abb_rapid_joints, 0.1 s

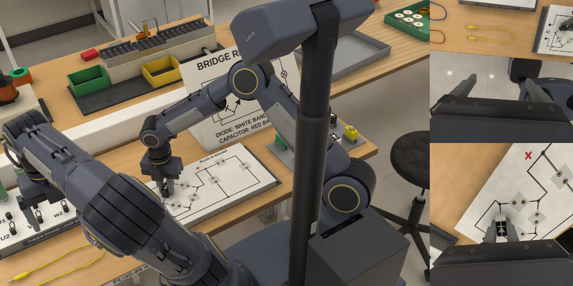R joints -34 62 5 77 -25 57 98, 464 109 39, 0 0 -100, -71 -71 0, 19. L joints 0 -13 -15 101 -23 86 -15, 286 393 289, 0 0 -100, 0 -100 0, 110. Torso joints 529. Base. Camera -459 377 1015, 68 -33 -65, -49 -87 -8
T_ROB_R: MoveAbsJ [-34.1,61.6,4.9,76.7,-24.6,56.7,98.1], vmax, fine, tool0;
T_ROB_R: g_MoveTo 18.9;
T_ROB_L: MoveAbsJ [0.4,-12.8,-14.9,101.4,-22.7,86.0,-14.5], vmax, fine, tool0;
T_ROB_L: g_MoveTo 110.0;
Set_torso [529.5];
Set_base [0.0,0.0,0.0];

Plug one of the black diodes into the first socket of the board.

T_ROB_R: MoveAbsJ [-34.2,61.2,4.8,76.9,-24.4,57.2,98.1], vmax, fine, tool0;
T_ROB_R: g_MoveTo 0.0;
T_ROB_L: MoveAbsJ [0.4,-12.9,-14.8,101.2,-22.7,86.2,-14.5], vmax, fine, tool0;
Set_base [0.1,0.1,0.0];
